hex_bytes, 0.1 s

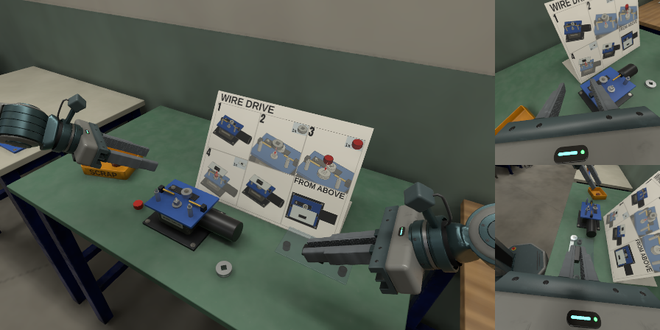R 121 419 323, -70 60 40, 50 1 87, 13. L -245 436 612, 69 58 43, 53 0 -85, 62. Base. Camera 1445, 1 60 80, 100 -2 0

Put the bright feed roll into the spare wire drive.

800800800800800800FF18349228417AC7FE843849800800800
